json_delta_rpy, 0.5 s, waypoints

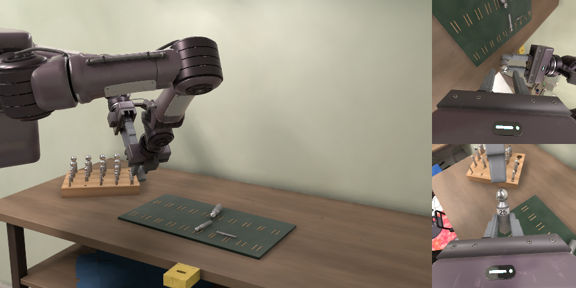R 459 59 147, 12 70 -70, 99 -17 0, 24. L 469 121 202, -12 -70 -70, -12 -69 71, 38. Base. Camera -215 -1150 586, 60 76 -25, 79 -61 2

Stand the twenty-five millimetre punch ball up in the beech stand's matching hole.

{"right": {"position": {"x": -0.1, "y": -0.1, "z": 0.8}, "rotation": {"roll": 0.1, "pitch": 0.0, "yaw": 0.0}, "grip": 0.00}, "left": {"position": {"x": -5.3, "y": -40.9, "z": -40.7}, "rotation": {"roll": 0.7, "pitch": -0.2, "yaw": -0.1}}, "base": {"forward": 0.1, "left": 0.0, "turn_left": 0.0}}
